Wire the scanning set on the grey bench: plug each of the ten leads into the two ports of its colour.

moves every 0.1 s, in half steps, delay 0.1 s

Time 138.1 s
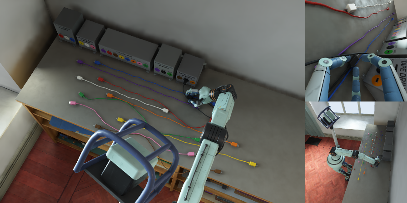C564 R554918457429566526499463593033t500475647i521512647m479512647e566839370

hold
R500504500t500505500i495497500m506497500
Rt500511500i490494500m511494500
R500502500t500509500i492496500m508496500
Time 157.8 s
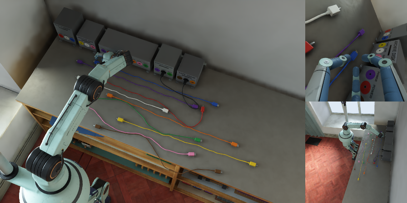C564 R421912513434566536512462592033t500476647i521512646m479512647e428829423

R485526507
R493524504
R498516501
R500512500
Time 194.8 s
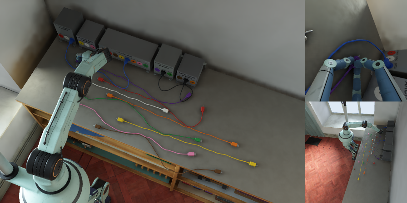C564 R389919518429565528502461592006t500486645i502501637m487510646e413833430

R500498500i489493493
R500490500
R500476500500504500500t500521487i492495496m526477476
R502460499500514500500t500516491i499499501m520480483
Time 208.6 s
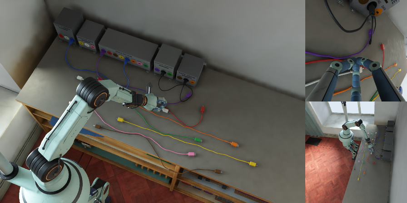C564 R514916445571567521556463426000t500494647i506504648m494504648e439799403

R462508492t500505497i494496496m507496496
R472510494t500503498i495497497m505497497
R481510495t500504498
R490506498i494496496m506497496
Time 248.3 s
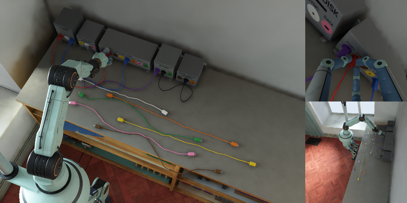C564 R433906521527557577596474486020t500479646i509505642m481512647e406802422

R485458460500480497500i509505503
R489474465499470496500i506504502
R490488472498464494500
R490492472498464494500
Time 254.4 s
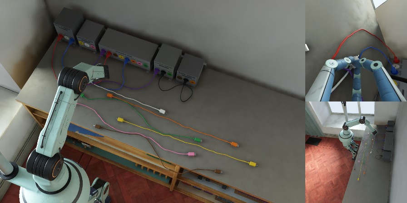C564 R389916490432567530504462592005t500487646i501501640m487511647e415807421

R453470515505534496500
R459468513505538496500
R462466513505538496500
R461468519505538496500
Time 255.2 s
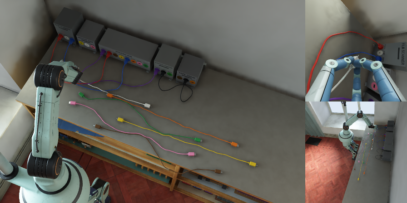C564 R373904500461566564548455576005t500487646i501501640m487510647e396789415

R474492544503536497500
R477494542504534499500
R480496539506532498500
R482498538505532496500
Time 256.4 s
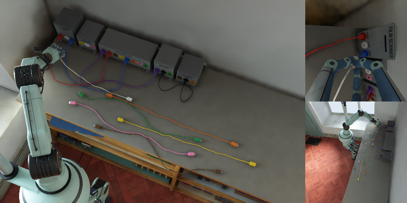C564 R362902527518561577581446524005t500487646i501501640m487510647e371799421

R488514549505538496500
R495524551505532496500
R501530548504524499500
R506528536503512500500
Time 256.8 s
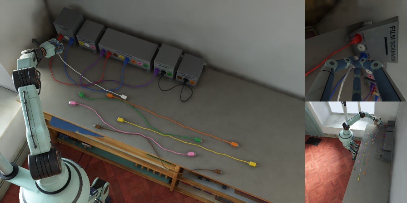C564 R361906537538558572583444502005t500487646i501501640m487510647e362815427

R508518519
R506508508
hold
hold
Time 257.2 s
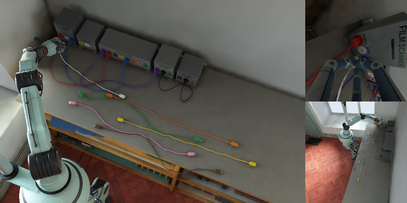C564 R362909541540558571583444499005t500487646i501501640m487510647e361824429

hold
R502500509506502498500
R504502517510506497500
R504504520512506498500
R504502517510504500500
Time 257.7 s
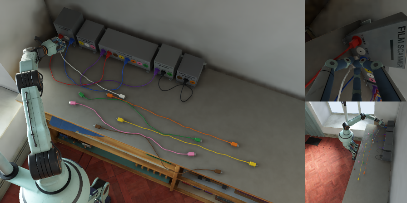C564 R362909543542555572582443495005t500487646i501501640m487510647e361827430

R506502513506502498500
R506502511
R504504507
R504502505
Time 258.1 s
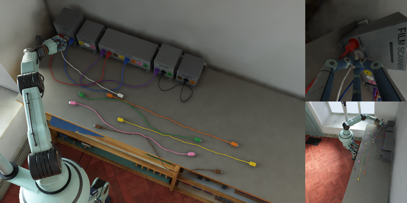C564 R364910546544551574581442491005t500487646i501501640m487510647e360832430

R504502505
R503502503
R503502503
R502500506
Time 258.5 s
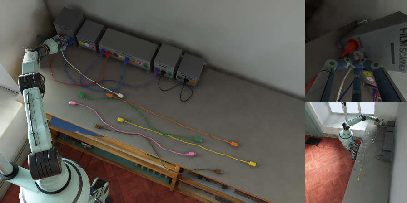C564 R364910547544551574581442491005t500487646i501501640m487510647e361833431

R502500509
R504500507
hold
hold
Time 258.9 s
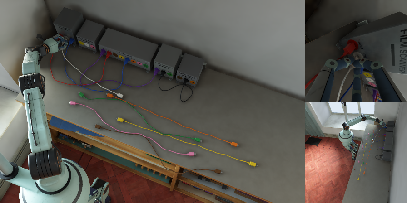C564 R364910548544551574581442491005t500487646i501501640m487510647e361835431

R504500507
R505500512
R506502513
R507502515
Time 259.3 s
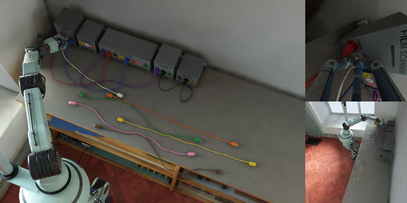C564 R365910549544551574581442491005t500487646i500501640m487510647e361836431

R508502516
R510502518
R511504520
R511502520
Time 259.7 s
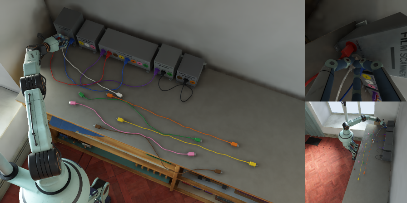C564 R365910551544551574581442491004t500487646i500501639m487510647e361838431

hold
hold
R504502507t500527482i482489483
R499500498t500520488i489493491m527482479
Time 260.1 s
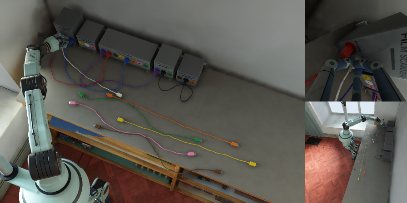C564 R365910551544552573581442492005t500487646i499500639m486510647e361839431

R499500498t500505496i505502502m510492493
R499498498t500493500i517509507m497499499
R499488496t500492501i519511508m495500500
R495476488t500493501m495500500
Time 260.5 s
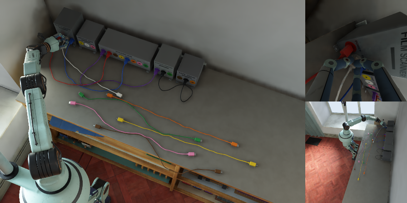C564 R366910551544551574581442491010t500484646i505503641m486511647e361837431

R486458470500504500500t500495501i506504502
R485444453501510502500t500495500i505503500m496502500
R503450438501522504500t500497500
R530468429502534506500t500499500
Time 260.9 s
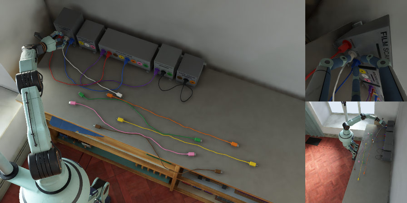C564 R363902545546551573581443488029t500476647i519511647m481511647e360825429

R548486432502540506500i501500500
R557496440502540506500
R562500444502540506500
R564502442502540506500
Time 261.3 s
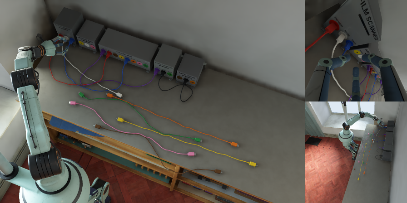C564 R372897530561551560578447466034t500475647i521512646m478512647e360815426

R564502442502540506500
R565502444502540506500
R562502446501540507500
R562502446501540507500
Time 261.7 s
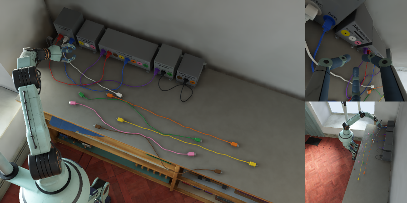C564 R386897517573553542567451444034t500475647i521512646m478512647e364812426

R565502444501540504500
R565500444502540506500
R562500446502540506500
R562502446502540506500
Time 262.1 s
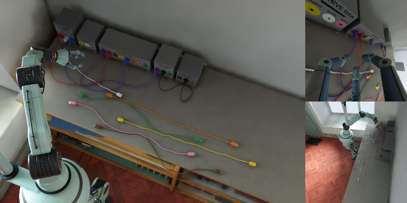C564 R400898505580557520551455426034t500475647i521512646m478512647e369809426

R565502447502540506500
R565500447502538506500
R565500447502538506500
R565502447502538506500
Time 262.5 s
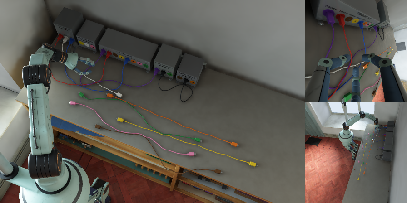C564 R414898492580560498529459414034t500475647i521512646m478512647e377807426

R562502446502538506500
R564502445502538506500
R565508447502538506500
R565518450502538506500
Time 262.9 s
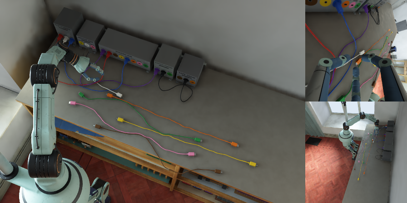C564 R428899480574564478505462408034t500475647i521512646m478512647e386805426

R557534459501532504500
R546542468503524503500
R529538479501514502500
R515524490
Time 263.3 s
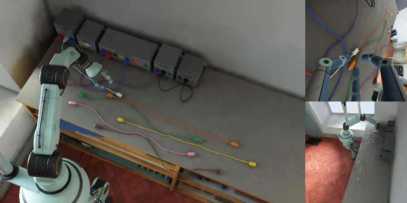C564 R440905470564567462484463408034t500475647i521512646m478512647e395809427

R506512495500502500500
hold
hold
hold
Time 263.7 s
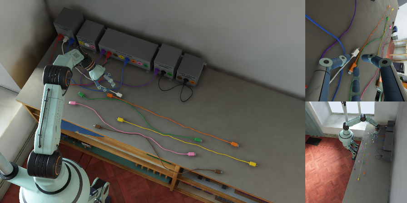C564 R442908469563567460482463409034t500475647i521512646m478512647e397810427

R514504491500488500500
R527510483500476500500
R535512476501470502500
R535514474501468502500
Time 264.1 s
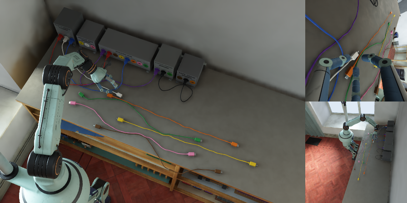C564 R446910466567567468492463407034t500475647i521512646m478512647e398807426

R529522479498472501500
R519530485498480501500
R509530492500488500500
R503526497
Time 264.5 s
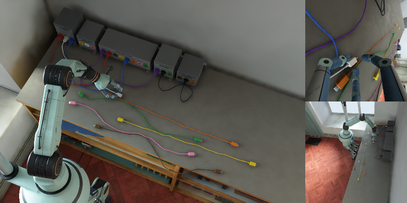C564 R451915462571568480510463408034t500475647i521512646m478512647e400803423

R499520496
R498514494
hold
hold
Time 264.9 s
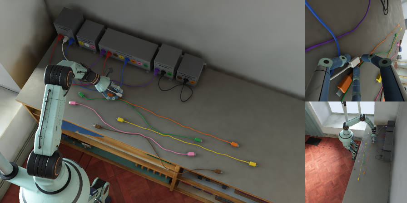C564 R451918462571567481511463408031t500476646i521512646m482512645e400805424

Rt500505500i495498500m502497501
Rt500511500i490495500m507494501
Rt500511500i490494500m507494501
Rt500507497i491495496m507494496
Rt500519490i479487486m522485485
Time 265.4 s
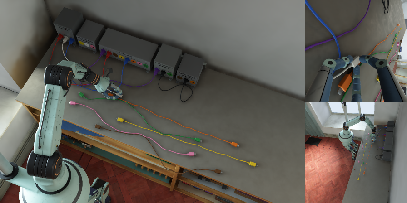C564 R451919462571568481511463408018t500483647i514508647m486511647e400805424

Rt500528483i471483476m531478474
Ri477487482m529478476
Ri480489484
Rt500524485i483490487m529478476
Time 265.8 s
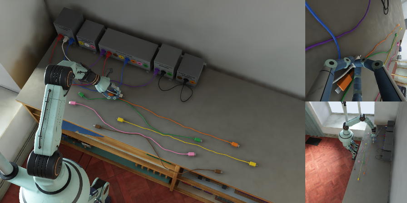C564 R451919462571567481510463408006t500487646i502501639m489512646e400805424

Rt500523486i485491488m528479477
Rt500522487i486492490m527479478
Rt500521488i487492491m526480479
Rm525480480
